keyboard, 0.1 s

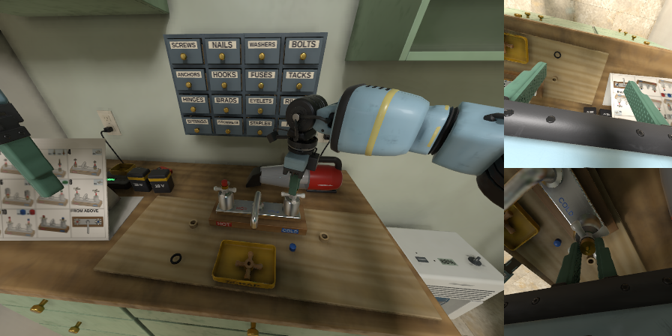R 120 304 373, 0 100 0, 46 0 89, 21. L -315 131 173, 0 100 0, -99 0 12, 110. Base. Head 7 32. Camera 454, 0 54 84, 100 0 0

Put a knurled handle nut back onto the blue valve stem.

R> e11 x21
